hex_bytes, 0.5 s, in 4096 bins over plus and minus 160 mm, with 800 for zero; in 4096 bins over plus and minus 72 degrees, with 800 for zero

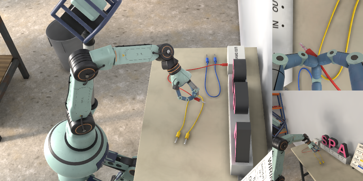R 76 1298 1128, 46 80 -39, -61 60 52, 2, tips 0 -8 130, 9 2 132, -10 4 133. Base. Camera 2227, -10 73 68, 99 14 0

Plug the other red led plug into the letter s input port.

38C8988A68CB65561EFFF80084B7CF7A67C57B08647C17AB800800800
